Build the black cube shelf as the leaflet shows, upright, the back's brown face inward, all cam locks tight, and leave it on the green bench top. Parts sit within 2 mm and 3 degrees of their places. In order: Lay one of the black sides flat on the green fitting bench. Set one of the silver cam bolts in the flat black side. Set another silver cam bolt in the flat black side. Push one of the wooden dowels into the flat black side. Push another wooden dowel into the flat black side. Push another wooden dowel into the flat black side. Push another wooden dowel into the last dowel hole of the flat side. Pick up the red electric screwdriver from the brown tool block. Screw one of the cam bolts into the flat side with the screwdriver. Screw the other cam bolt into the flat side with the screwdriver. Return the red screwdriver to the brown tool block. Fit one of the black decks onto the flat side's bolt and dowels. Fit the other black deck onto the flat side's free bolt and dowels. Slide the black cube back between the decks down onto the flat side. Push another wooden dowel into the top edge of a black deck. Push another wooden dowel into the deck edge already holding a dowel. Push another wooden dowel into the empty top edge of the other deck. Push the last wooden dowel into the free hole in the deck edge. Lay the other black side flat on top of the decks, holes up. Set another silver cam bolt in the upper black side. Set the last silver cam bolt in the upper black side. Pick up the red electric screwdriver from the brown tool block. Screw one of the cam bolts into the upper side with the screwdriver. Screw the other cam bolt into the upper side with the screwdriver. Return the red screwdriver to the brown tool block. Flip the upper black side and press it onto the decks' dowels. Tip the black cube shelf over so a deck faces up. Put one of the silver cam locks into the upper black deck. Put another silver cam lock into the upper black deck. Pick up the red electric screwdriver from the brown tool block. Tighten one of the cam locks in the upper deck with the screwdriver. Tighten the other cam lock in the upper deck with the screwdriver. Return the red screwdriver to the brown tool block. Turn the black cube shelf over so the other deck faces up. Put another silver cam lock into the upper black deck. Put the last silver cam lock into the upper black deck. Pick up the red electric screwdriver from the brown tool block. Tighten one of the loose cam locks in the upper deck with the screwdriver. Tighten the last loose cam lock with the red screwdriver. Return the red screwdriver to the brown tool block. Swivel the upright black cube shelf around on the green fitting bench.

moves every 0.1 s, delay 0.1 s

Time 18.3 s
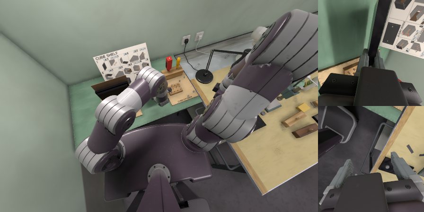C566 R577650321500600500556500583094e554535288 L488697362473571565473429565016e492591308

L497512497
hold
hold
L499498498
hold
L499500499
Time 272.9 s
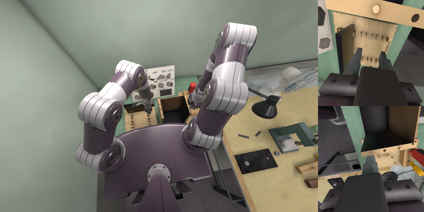C566 R554687327500600500481500598000e553559323 L481711331498600499518499402044e474587313

hold
hold
L499499499
hold
hold
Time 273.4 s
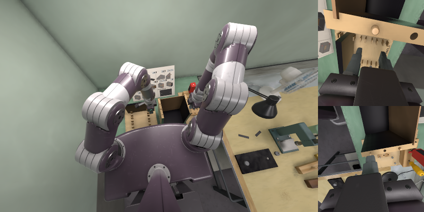C566 R554687327500600500481500598000e554559323 L483712332499600500518500402044e475588314

L499500499
R499498498 L498500498
L498500498
hold
hold
hold
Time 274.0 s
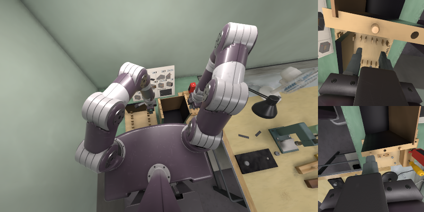C566 R554686327500600500481500598000e554559323 L483712332499600500518500402044e475588314

L492499503
L483499509
L469500517
L459500523
L453499526
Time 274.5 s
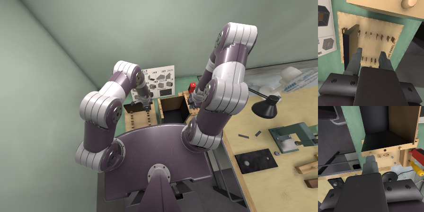C566 R554686327500600500481500598000e553559323 L472712339500600499518500402044e465589318

L452500526501500500500
L459506522
L469514516
L483524508
L493532502
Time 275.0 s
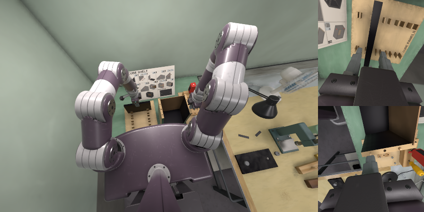C566 R555686327500600500481500598000e554559323 L454718349500600500518500402044e452596323

L499535500
L500535499
L500530499
L500522498
L500511499
